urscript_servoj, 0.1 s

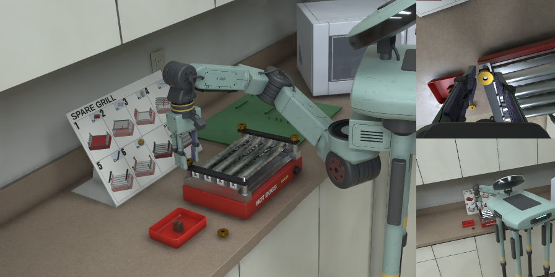R joints 43 109 -67 99 -66 108 -85, 667 88 135, 0 0 -100, -51 -86 0, 36. Torso joints 617. Base. Camera 32 1466 894, 35 -84 -42, -93 -35 -7
servoj([0.7442, 1.9087, -1.1633, 1.7329, -1.1465, 1.8913, -1.4809])
rq_move(179)
set_torso([0.617])
set_base([0.000, 0.000, 0.0000])

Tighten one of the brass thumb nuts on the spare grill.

servoj([0.7434, 1.9078, -1.1619, 1.7327, -1.1504, 1.8916, -1.9953])
